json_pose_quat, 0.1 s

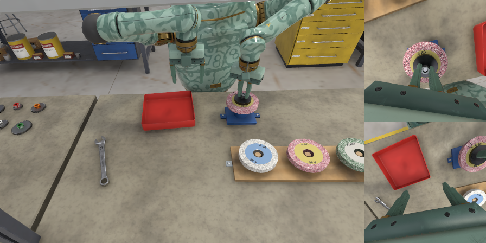R 381 -191 219, -1 0 -100, 29 96 0, 85. L 408 20 123, 0 0 -100, -70 -71 0, 18. Base. Camera 1037 -335 678, -70 12 -71, 22 97 -6
{"right": {"position": [0.381, -0.191, 0.219], "rotation": [0.004, -0.147, -0.989, 0.001], "gripper": 0.085}, "left": {"position": [0.408, 0.020, 0.123], "rotation": [0.000, -0.925, 0.379, -0.002], "gripper": 0.018}, "base": [0.000, 0.000, 0.000]}

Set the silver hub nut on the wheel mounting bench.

{"left": {"position": [0.410, 0.023, 0.141], "rotation": [0.002, -0.924, 0.383, -0.003], "gripper": 0.000}}
